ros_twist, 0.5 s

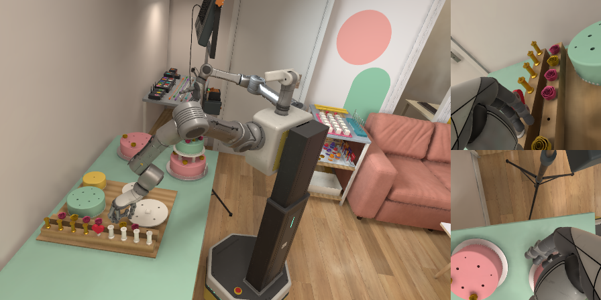R 703 72 340, 7 91 -41, -3 -41 -91, 104, tips 9 -10 133, 25 112 135, 6 113 135, -11 113 131. L 236 732 104, 1 4 -100, -25 -97 -4, 38, tips 14 -24 134, 26 -78 135, 7 -78 136, -11 -43 71. Base. Camera -629 1175 1027, 56 -66 -50, -70 -70 15

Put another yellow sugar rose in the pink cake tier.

right_twist: {linear: {x: 0.000, y: 0.001, z: 0.000}, angular: {x: 0.00, y: 0.00, z: 0.00}}
right_gripper: {position: 0.104}
right_thumb: {thumb_x: 0.000, thumb_y: 0.000, thumb_z: 0.000}
right_index: {index_x: 0.000, index_y: 0.000, index_z: 0.000}
right_middle: {middle_x: 0.000, middle_y: 0.000, middle_z: 0.000}
right_ring: {ring_x: 0.000, ring_y: 0.000, ring_z: 0.000}
left_twist: {linear: {x: 0.000, y: 0.001, z: -0.060}, angular: {x: 0.00, y: 0.00, z: 0.00}}
left_gripper: {position: 0.038}
left_thumb: {thumb_x: 0.000, thumb_y: 0.000, thumb_z: 0.000}
left_index: {index_x: 0.000, index_y: 0.000, index_z: 0.000}
left_middle: {middle_x: 0.000, middle_y: 0.000, middle_z: 0.000}
left_ring: {ring_x: 0.000, ring_y: 0.000, ring_z: 0.000}
cmd_vel: {linear: {x: 0.000, y: 0.000}, angular: {z: 0.000}}
